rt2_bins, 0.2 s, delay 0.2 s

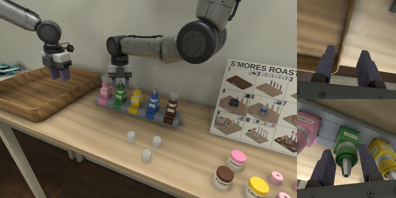R 208 106 112, 1 0 -100, 49 -87 1, 42. L 110 330 149, 0 0 -100, 0 -100 0, 40. Base. Camera -349 -199 422, 82 25 -51, 33 -94 6

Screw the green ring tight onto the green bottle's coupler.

0 128 128 128 128 127 210 141 128 128 128 128 128 128 148 128 128 128
